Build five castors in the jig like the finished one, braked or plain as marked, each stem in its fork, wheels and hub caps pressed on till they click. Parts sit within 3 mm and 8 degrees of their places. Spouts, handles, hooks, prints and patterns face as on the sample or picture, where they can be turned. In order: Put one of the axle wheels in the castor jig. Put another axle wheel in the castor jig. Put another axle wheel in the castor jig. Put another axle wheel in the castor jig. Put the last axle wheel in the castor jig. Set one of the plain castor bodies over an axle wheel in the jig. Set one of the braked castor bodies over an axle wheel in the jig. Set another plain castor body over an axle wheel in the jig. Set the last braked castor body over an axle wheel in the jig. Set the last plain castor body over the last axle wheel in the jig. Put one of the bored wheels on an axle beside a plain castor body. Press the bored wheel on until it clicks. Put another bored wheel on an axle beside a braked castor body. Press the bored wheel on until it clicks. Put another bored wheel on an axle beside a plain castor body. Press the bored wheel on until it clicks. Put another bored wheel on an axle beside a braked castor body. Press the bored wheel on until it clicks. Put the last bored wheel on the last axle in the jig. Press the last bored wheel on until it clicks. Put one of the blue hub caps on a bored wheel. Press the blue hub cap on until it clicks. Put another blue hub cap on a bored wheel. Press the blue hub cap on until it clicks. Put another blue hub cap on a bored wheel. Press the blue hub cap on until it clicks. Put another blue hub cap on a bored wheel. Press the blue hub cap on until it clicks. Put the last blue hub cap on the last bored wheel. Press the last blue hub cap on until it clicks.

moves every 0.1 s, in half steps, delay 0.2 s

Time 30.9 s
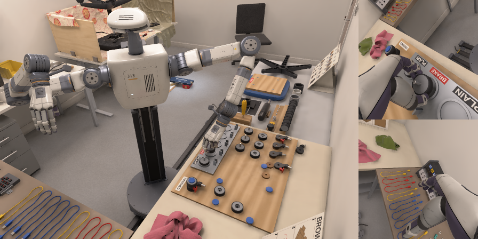C535 R370634447500600500525500403096t515488623i521606624m504606625r487607622l472604602e304632504 L526722499500600501575500566042t516481624i524423626m506423625r490458556l478459551e578613557

Lt502477494i499513497m500511497
L500502500t501478495i499512498m500510498
L501508502t501479496i499511498
L503516501m500509498
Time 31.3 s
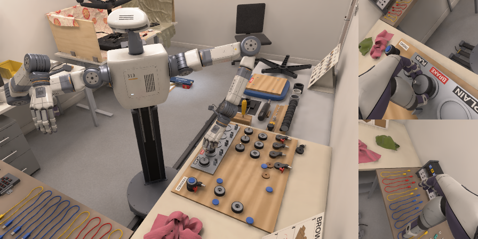C535 R370634447500600500525500403096t515488623i521606624m504606625r487607622l472604602e304632504 L526722499500600500575500566043t516481624i524423625m506423625r490457556l478459551e578613557

L502520499t501480495
L500522500
L498516501
L500510500t501484497i499508499m500507498
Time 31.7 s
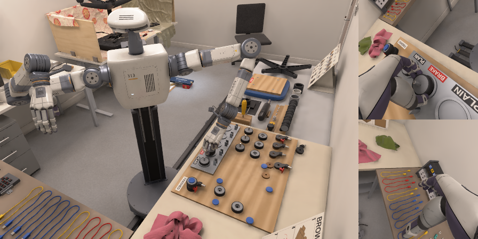C535 R371634447500600500525500403096t515488623i521606624m504606625r487607622l472604602e304632504 L526725499500600500575500566043t515481624i524423625m506423625r490457556l478459551e578616557

L500502500t500495500i500503500m500502500
L500498500t500501500i500499500m500499500
Lt500503500i500497500m500497500
Lt500504500i500495500m500495500
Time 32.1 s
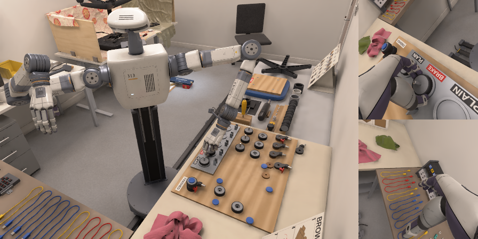C535 R370634447500600500525500403096t515488623i521606624m504606625r487607622l472604602e304632504 L526727499500600500575500566044t515482624i524422626m506423625r490457556l478459551e578617556

Lt500506500i500495500m500495500r500500503l500501502
Lt500504500i500498500m500498500r500501504l501502505
Lr500502507l500501504
Li500501500r500501504
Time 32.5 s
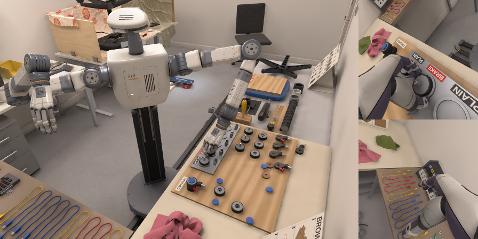C535 R371634447500600500525500403096t515488623i521606624m504606625r487607622l472604602e304632504 L526727499500600500575500566055t515487624i524417626m506418625r490458557l478459552e578617556

Lt500501500i499500500m500499500r500500503l500500502
L500490500t500502500i500499500r500500502
L500472500r500500502
L511458502m500499500r500500502l500500502e497480544
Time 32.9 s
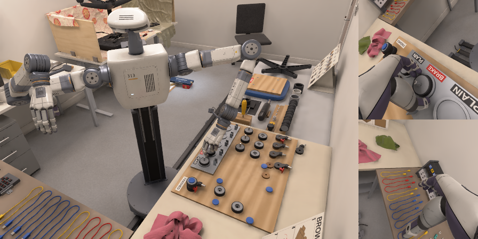C535 R371634447500600500525500403096t515488623i521606624m504606625r487607622l472604602e304632504 L526727499500600500575500566056t515489624i523417626m506418625r490459563l478460556e578617556

L528454506r500500502e495482560
L545458511e492480563
L570474516r500501501l501500501e491486559
L597494519e492502563
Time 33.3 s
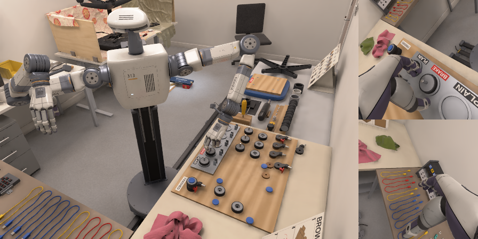C535 R370634447500600500525500403096t515488623i521606624m504606625r487607622l472604602e304632503 L529719500500600500575500566058t515490624i524417626m506417625r490459565l478460558e578614563

L612506524
L616512524l500501501
L610510524
L598510522
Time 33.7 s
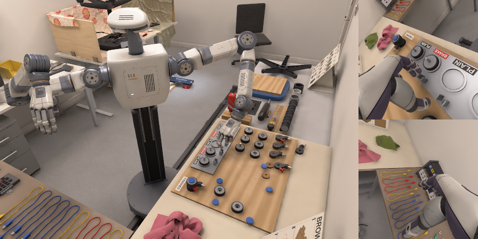C535 R371634447500600500525500403096t515488623i521606624m504606625r487607622l472604602e305633503 L547718504499600500575500566058t515490624i524417626m506416625r490460566l479460559e576613574

L573506517
L547504510
L523502504
hold
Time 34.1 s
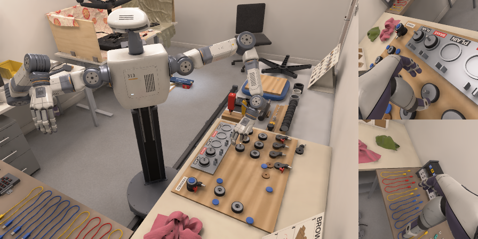C535 R371634447500600500525500403096t515488623i521606624m504606625r487607622l472604602e304632503 L565719508499600500575501566058t515490624i524417626m506416625r490460566l478461560e575615578

hold
L500500500
hold
L500506500
L500518500
L500532500
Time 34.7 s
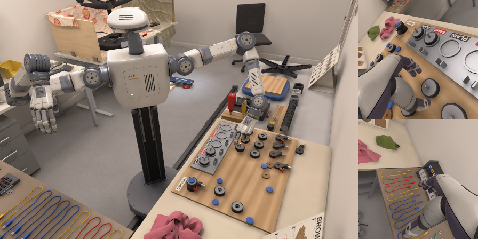C535 R370634447500600500525500403096t515488623i521606624m504606625r487607622l472604602e304632503 L567719508500600500575500566058t515490624i524417626m506416625r490460566l478461560e575615578

L500542500
L500544500
L500536500
L500524500t500490500i500510500m500510500
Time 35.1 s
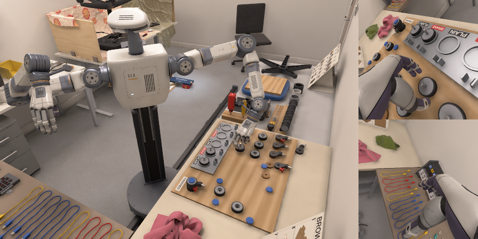C535 R370634447500600500525500403096t515488623i521606624m504606625r487607622l472604602e304632503 L567725508500600500575500566058t515490624i524417626m506416625r490460566l478461560e576619578

L500512500t500492500i500504500m500504500r500500499l501500499
L500506500t500497500r500499500l501500500
Lt500497500i500503500m500502500
Lt501484497i499511498m500510498r500500498l500499498
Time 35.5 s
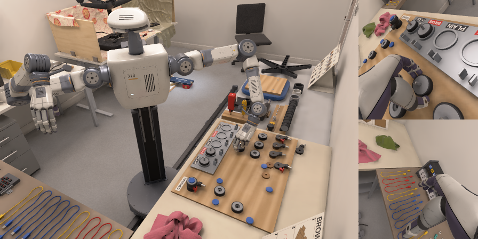C535 R371634447500600500525500403096t515488623i521606624m504606625r487607622l472604602e304632503 L566730508500600500575500566047t515484625i524422626m506422625r490460566l478461560e577624577

Lt502470493i498517497m500516496r500500497l500500497
Lt503465490i498518496m500516495l501500497
L500498500t503467490r500500497l501500497
L500484500499502498500i498518496m500516495r500500497
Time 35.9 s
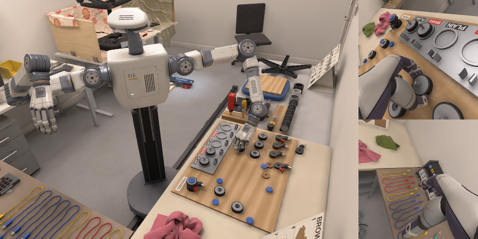C535 R371634447500600500525500403096t515488623i521606624m504606625r487607622l472604602e304632503 L567731508500600500575500566043t515482624i524424625m506424625r490460564l479461558e577624577

L498468501t502471492i498517497m500515496l500500498
L494442500500504500500t502474493i498515497m500513496r500500497l500500498
L482428505501504502500t501478495i499513498m500511497l500499498e489434504
L453438512500508500500t501482496i499511498m500509498r500499497l500499498
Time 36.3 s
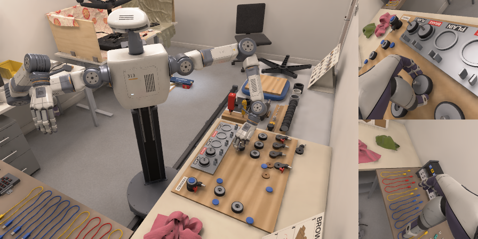C535 R371634447500600500525500403096t515488623i521606624m504606625r487607622l472604602e304632503 L567728508501600500576499565042t515482624i524424625m506424625r490460561l479461555e577622577

L419468523500512500500t501484497i499510498m500508498l500499498e488456509
L396490529501514502500t501486498i499509499e492478507
L392502531501514502500t501485497r499499498l500499499e496486501
L400512530501512502500t501481496i498510498m500509498
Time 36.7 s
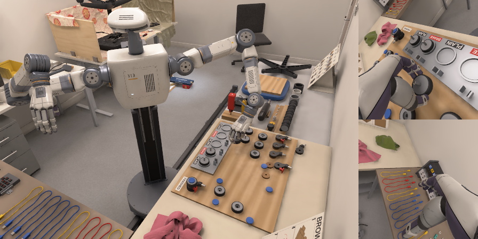C535 R370634447500600500525500403096t515488623i521606624m504606625r487607622l472604602e304632503 L558717510501600500579499561043t515482624i524424625m506424625r490459558l479460552e574611579

L415520524500512500500t501479496r500499499l500499499
L444526515500510500500t502478496i498511498m500510498r500498499
L473528508t502476495i499512498m500511497
L494520502i499513498
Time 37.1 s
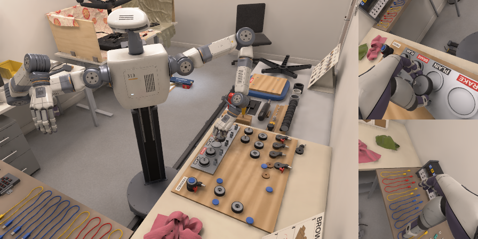C535 R370634447500600500525500403096t515488623i521606624m504606625r487607622l472604602e304632503 L539719516500600501584500554043t515483624i524424625m506425625r490458556l478459551e574609578

Lt502477495
Lt502478495i498512498m500510497
hold
Lt502479496i498511498
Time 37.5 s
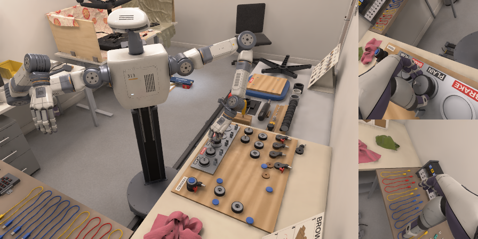C535 R371634447500600500525500403096t515488623i521606624m504606625r487607622l472604602e304632503 L535723517500600500585500552043t515482624i524424625m506425625r490457556l478458551e575613577

L499502498t501480496
L499510498499502503500i499511498
L499516498m500509498
L499520498
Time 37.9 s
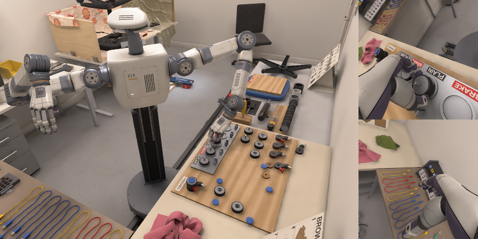C535 R370634447500600500525500403096t515488623i521606624m504606625r487607622l472604602e304632503 L535723517500600500585500552043t515483624i524424625m506425625r490457556l478458551e575613577

L499518498
L500514500
Lt501489498i499506499m500505498
L500500500t500499500i500501500m500501500
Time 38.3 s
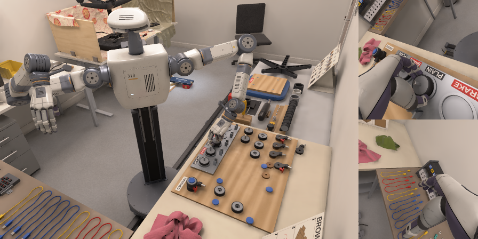C535 R371634447500600500525500403096t515488623i521606624m504606625r487607622l472604602e304632503 L535726516499600500586501551043t515483624i524424625m506425625r490457556l478458551e576617577

Lt500502500i500498500m500498500
Lt500503500i500496500m500496500
Lt500505500i500494500m500494500r500501502l500501501
Lt500504500r500502504l500501504
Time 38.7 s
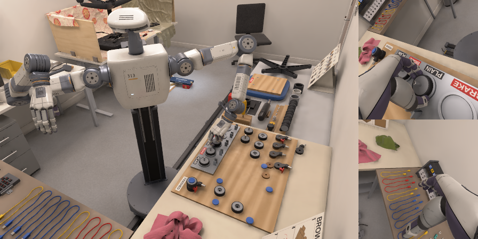C535 R371634447500600500525500403096t515488623i521606624m504606625r487607622l472604602e304632503 L535727516499600500586501551046t515485624i524423626m506424625r490457556l478458551e576618576

Lt500502500i500498500r500503505l501502506
L500498500t500502500i500498500m501497500r500501506l500500504
L500484500500498500500l500500503
L503466501500496500500r500499503l500500502
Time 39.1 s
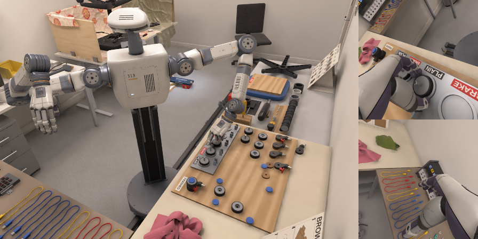C535 R371634447500600500525500403096t515488623i521606624m504606625r487607622l472604602e304632503 L535727516499600500586501551055t515489624i524418626m506418625r490459559l478460554e576618576

L523450504499494498500r500500502
L547446510500492500500r500500502l501500501
L579464517500490500500l501500501
L605490522500488500500r500501501
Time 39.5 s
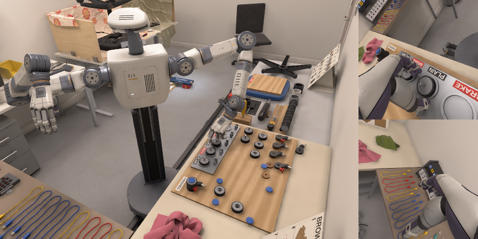C535 R371634447500600500525500403096t515488623i521606624m504606625r487607622l472604602e304632503 L537721517499600500585501553059t515490624i524417626m507416625r490459564l478460558e575612578

L616508524500488500500r500501501l500501501e492512535
L618514523502488499500e497524531
L611512522502488499500e500526522
L600510520502490499500e501524515
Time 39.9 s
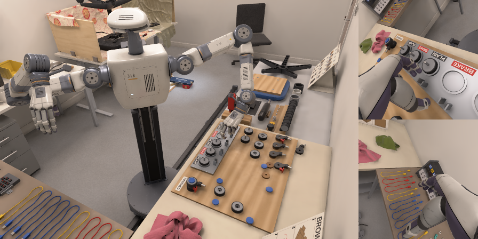C535 R370634447500600500525500403096t515488623i521606624m504606625r487607622l472604602e304632503 L555717521500600500580501559059t515490624i524417626m507416625r490460566l479460559e572607585

L575508516500492500500e502522510
L549506511
L524504506
hold
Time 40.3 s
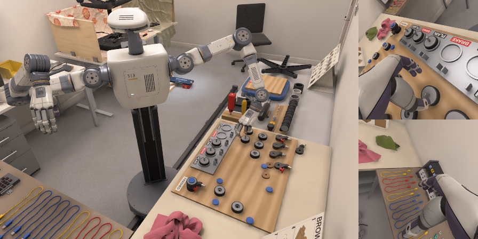C535 R370634447500600500525500403096t515488623i521606624m504606625r487607622l472604602e304632503 L574719524499600500576501565059t515490624i524417626m507416625r490460566l478461559e572613588

hold
hold
L500510500
L500524500
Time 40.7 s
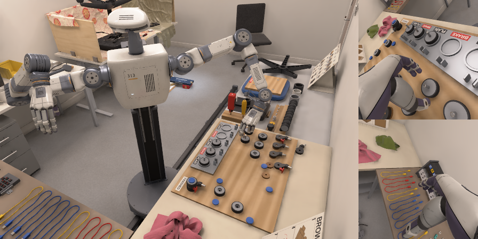C535 R371634447500600500525500403096t515488623i521606624m504606625r487607622l472604602e305632503 L577720525499600500576501565059t515490624i524417626m507416625r490460566l478461559e572614588

L500540500
L500546500501498497500
L500540500
L500528500t500494500i499506500m500506500
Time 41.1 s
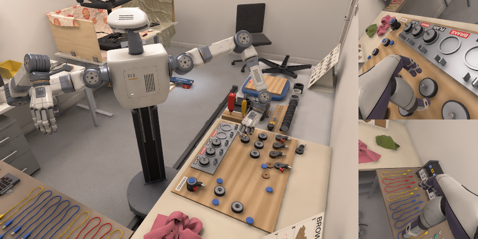C535 R370634447500600500525500403096t515488623i521606624m504606625r487607622l472604602e304632503 L577724525499600500576500565059t515490624i524417626m507416625r490460566l478461559e573616587

L500516500t500496500i499502500m500502500
Lt501485499i499507500m500507499r500499498l501500499
Lt500496500i500505500m500505500r500499500l501500500
Lt500497500i500505500r500500501
